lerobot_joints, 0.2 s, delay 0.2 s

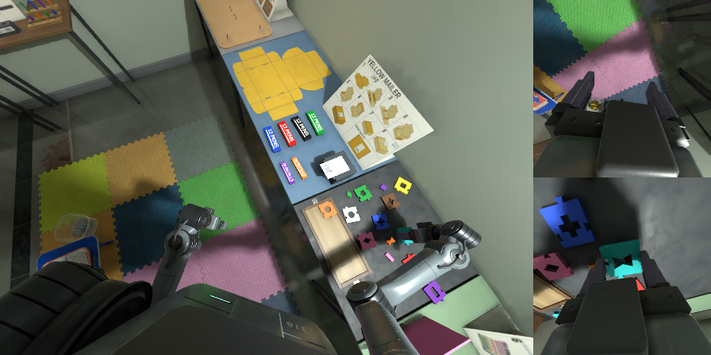R joints 10 8 45 84 -19 -96 -50, 386 -556 47, 0 -1 -100, 38 -92 0, 62. L joints -41 -3 3 132 -6 -90 2, 200 250 58, 0 0 -100, 0 -100 0, 94. Torso joints 489. Base. Camera 210 15 833, 30 9 -95, 29 -96 0
{"right_j1.pos": 10.0, "right_j2.pos": 7.9, "right_j3.pos": 45.4, "right_j4.pos": 83.5, "right_j5.pos": -18.6, "right_j6.pos": -96.3, "right_j7.pos": -50.0, "right_grip.pos": 66, "left_j1.pos": -41.5, "left_j2.pos": -2.7, "left_j3.pos": 3.1, "left_j4.pos": 131.7, "left_j5.pos": -5.6, "left_j6.pos": -90.3, "left_j7.pos": 1.5, "left_grip.pos": 100, "t1.pos": 488.7, "forward.pos": 0.0, "left.pos": 0.0, "turn_left.pos": 0.0}

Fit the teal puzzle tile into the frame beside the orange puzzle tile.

{"right_j1.pos": 4.1, "right_j2.pos": -1.8, "right_j3.pos": 40.4, "right_j4.pos": 96.0, "right_j5.pos": -28.4, "right_j6.pos": -98.9, "right_j7.pos": -59.2, "right_grip.pos": 56, "left_j1.pos": -41.5, "left_j2.pos": -2.8, "left_j3.pos": 3.1, "left_j4.pos": 131.8, "left_j5.pos": -5.6, "left_j6.pos": -90.2, "left_j7.pos": 1.4, "left_grip.pos": 100, "t1.pos": 488.8, "forward.pos": 0.0, "left.pos": 0.0, "turn_left.pos": 0.0}
